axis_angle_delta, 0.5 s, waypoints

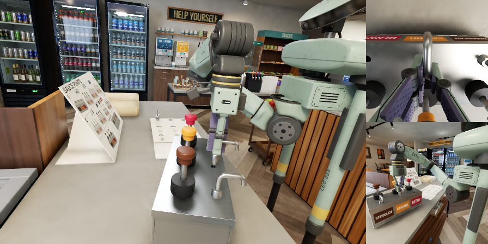R 510 242 181, 0 3 -100, 7 100 3, 7. Base. Camera 607 688 397, -2 -94 -34, -100 -1 8

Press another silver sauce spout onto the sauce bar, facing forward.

position: 0.2 -0.1 -1.2; rotation: 0.18 0.95 -0.27 0.2; gripper: 0.0
